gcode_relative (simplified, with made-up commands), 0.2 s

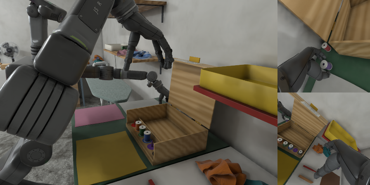R 347 -366 407, 0 0 -100, 100 0 0, 96, tips 15 -12 123, 21 106 124, 4 106 125, -13 107 122, -28 104 102. L 690 76 40, 0 0 -100, -71 70 0, 47, tips 15 -16 125, 24 -78 125, 6 -77 126, -10 -40 66, -22 -40 60. Base. Camera 147 -816 492, 35 88 -32, 93 -37 -1

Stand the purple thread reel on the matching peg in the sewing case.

T2 G91 G1 X-0.4 Y-0.8 Z-1.3 A0.0 B0.3 C-0.1 S47.2
